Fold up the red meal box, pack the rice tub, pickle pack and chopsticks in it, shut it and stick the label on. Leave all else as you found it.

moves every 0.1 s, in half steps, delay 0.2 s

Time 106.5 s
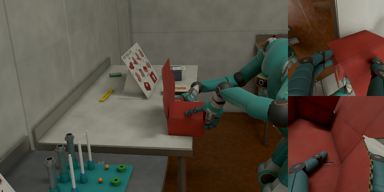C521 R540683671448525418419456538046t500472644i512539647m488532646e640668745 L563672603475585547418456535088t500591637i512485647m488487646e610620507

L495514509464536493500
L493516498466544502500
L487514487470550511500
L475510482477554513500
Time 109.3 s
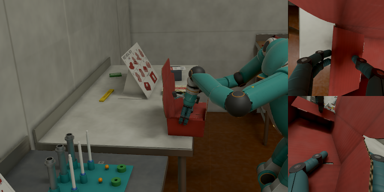C521 R540683671448525418419456538046t500472644i512539647m488532646e640668745 L540670611474596511519494598046t500546646i512483646m488482647e581622535

Lt500493500i500512496
Lt500493500i500512496m500513495
Li500513496m500514495
L500502513t500497500i500510497m500512496
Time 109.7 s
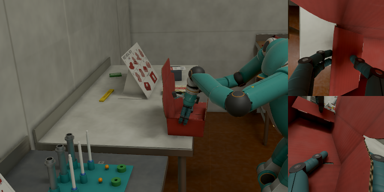C521 R540683671448525418419456538046t500472644i512539647m488532646e640668745 L540670611474596511519494598039t500541646i512485646m488484647e581622535

Lt500502500i500507498m500509497
Lt500506500i500505498m500506498
L497514513500500503500t500508500i500503499m500505499
L494532515498500510500t500509500i500503499m500504499
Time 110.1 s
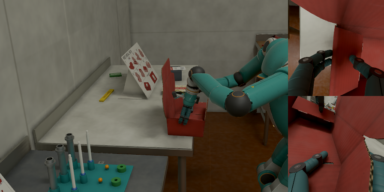C521 R540683671448525418419456538046t500472644i512539647m488532646e640668745 L540670611474596511519494598039t500541646i512485646m488484647e581622535

L493548513496498514500t500504500i500504499m500505498
L492552512495498517500t500495500i500509497m500510496
L492552509495498517500t500482499i500515494m500517494
L492552509495498517500t500477497i500519492m500520492
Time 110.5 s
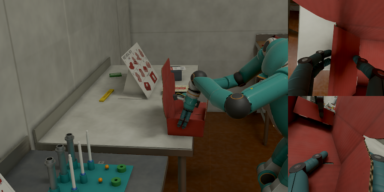C521 R540683671448525418419456538046t500472644i512539647m488532646e640668745 L538676612466594508518498598049t500550646i512484647m488483647e581624536

L493542511496498511500t500481498i500519492m500520492
Lt500486497i500521494m500523493
Lt500498500i500515497m500516496
Lt500503501i500512499m500513498
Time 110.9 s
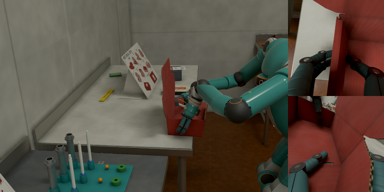C521 R540683671448526418419456538046t500472644i512539647m488532646e640668745 L536683611456590503516504599023t500530644i512490644m488489644e581629537

Lt500507501i500508499m500509498
R500534500 L503512516504502499500t500499500i500511496m500512496
L500508513505504503500t500487497i500518491m500519491
L498504510505504506500t500479495i500522489m500523489
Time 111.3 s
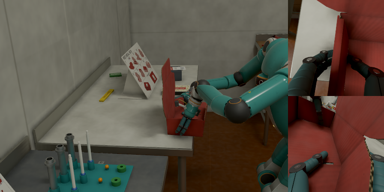C521 R540683671448526418418456537046t500473644i512539647m488532646e640668745 L536684612456590503516504599028t500535645i512491647m488490647e581629537

L496504511506504508500t500482495i500522489m500523489
L494502512506504508500t500480493i500527488m500527488
L494500512505504509500t500482494
L494498512505504509500
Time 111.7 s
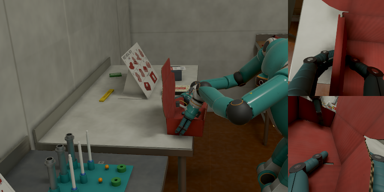C521 R540683672449526418418456537046t500473644i512539647m488532646e640668745 L535684611452587506517503598017t500528644i512494646m488494646e582630535

R500532497 L496498514506504508500t500488496
L497498515508506509500t500492498i500520488
L497496513508506509500
L496496511508504509500
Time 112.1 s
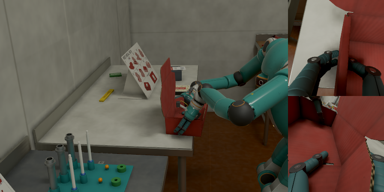C521 R540683672448526418418456537045t500473644i512540647m488532646e640667746 L534684610447584507518503598004t500521642i512500646m488499645e584630534

L496496511508504509500t500490496m500519490
L495496509506504508500
L494496508505504509500m500518491
L494498508505504509500i500517489m500517491
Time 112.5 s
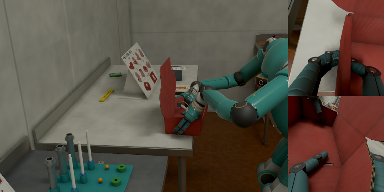C521 R540683672448526418419455537045t500473644i512540647m488532646e640668746 L533683610441580512521501598004t500522643i512502645m488501645e586631531

L496498508m500516491
hold
Lt500482493i500517489m500516491
hold
L496502508504500505500t500487496i500514491m500513493
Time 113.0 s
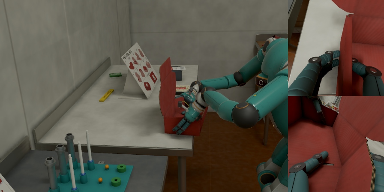C521 R540683672448526418419455537045t500474644i512540647m488532646e640667746 L532683610439578513522501597004t500524643i512503645m488502645e587631530

L497512505505500509500t500491498i500512493m500511495
L497520503506500513500t500494499i500510495m500509496
L497526500506500513500t500495499i500509495m500508497
L499532498503500513500i500507496m500508496
Lt500495499i500506497
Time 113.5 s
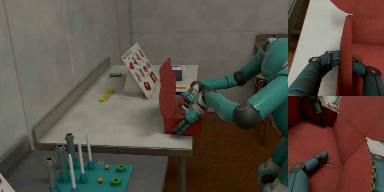C521 R540683672448526418419455537045t500473644i512540647m488532646e640667746 L532683610436576515523500597005t500524644i512503645m488502645e588632529

Lt500495499m500506497
hold
L500530503t500496499i500505498
L498532501499496511500i500504498m500505498
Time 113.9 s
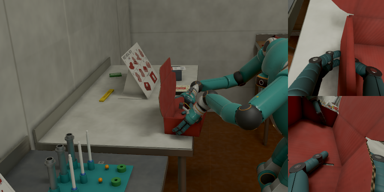C521 R540683672448526418418455537045t500473644i512540647m488532646e640667745 L532684610436575517524498597005t500526644i512504645m488503645e589632528

L500534500501494517500
L500536497500494518500
hold
hold
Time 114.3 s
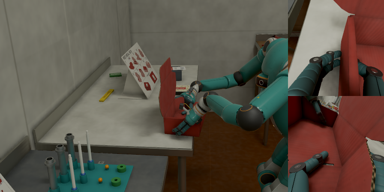C521 R540683672449527418418455537045t500473644i512540647m488532646e640667745 L532684610433572519524497597006t500528644i512506644m488505644e590633527

L503528500t500495499i500502499m500502499
L501524502t500498500i500501500m500501500
L503522503t500501500i500499500m500499500
L503518503t500502500i500498500m500498500
L503514503t500503500i500496500m500496500
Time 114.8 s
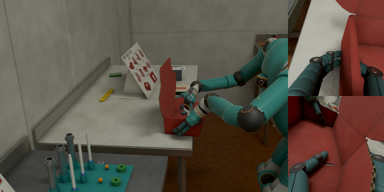C521 R540683672449527418418455537045t500473644i512540647m488532646e640667746 L531684610433571520525497597006t500529645i512506644m488505644e590633526

L504512505t500504500i500495500m500495500
L502508506t500512501i500481502m500481502
L504504507498496510500t500517501i500467503m500467502
L504494507t500513501
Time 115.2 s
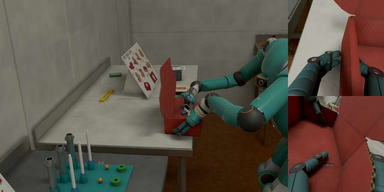C521 R540683672449527418418455537045t500473644i512540647m488532646e640667746 L532684609431570519524498597014t500533645i512502644m488501644e590634526

L502476509497496503500t500505500i500477501m500478501e489490509
L502446512496498488500t500498500e475458513
R500534497504502505500 L507420515493502472500t500495500
L511412517492506462500t500493500
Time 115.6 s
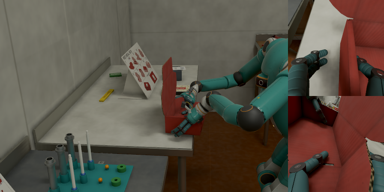C521 R540683672449526418418455536045t500473644i512539647m488532646e640668745 L532680610431570519524498597059t500546646i512471647m488470647e590632526

L511414527491508461500t500493500
L515444553488502469500t500493500
L518482579482496478500t500494500
L517510587480494482500
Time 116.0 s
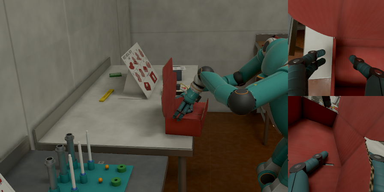C521 R540683672449526418419455536045t500473644i512539647m488532646e640667746 L535663614450585517528498596055t500540646i512467646m488468647e583619531

L514528577483494485500
L507564546489496493500
L500596516
L497598500
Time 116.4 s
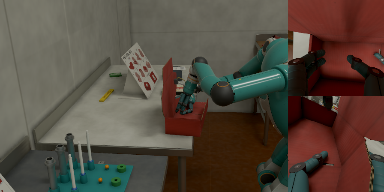C521 R540683672449526418418455536045t500473644i512539647m488532646e639667746 L540665632462593503525507597050t500534646i512467646m488468647e571619554

L496580498
L497560500
L497542500
L499528498
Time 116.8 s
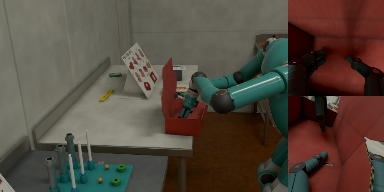C521 R540683672449526418418455536045t500473644i512539647m488532646e639667746 L540684632462593502525508597050t500534646i512467646m488468647e572628557

Lt500503501
hold
Lt500504501
R500528500
R503506510t500490501i500498499m500503500 L498524494t500505502
R509482524504498502500t500486502i500501500m500508501 Lt500506502
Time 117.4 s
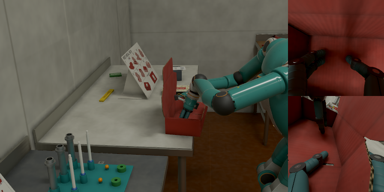C521 R540683672449526418418455536045t500473644i512539647m488532646e639667745 L540685633461592504525506597047t500531644i512467646m488467646e573630556

R516470541513490487500t500484501i500504499m500510500 L498522494496498498500
R523470554521482475500m500509500
R527478561526478469500i500501499e470414548 Lt500506502
R525484559528476464500 Lm500499501
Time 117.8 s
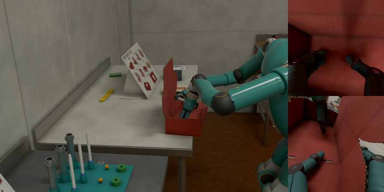C521 R542680675451530418417455533058t500463645i512542647m488536647e639662751 L540685633462592504525506597048t500532645i512467646m488467646e573630556

R525484549531478472500 Lt500507502
R525490534535480482500i500499500 Lt500507503
R524496514542480497500
R525500495548480508500 L497524497t500508502
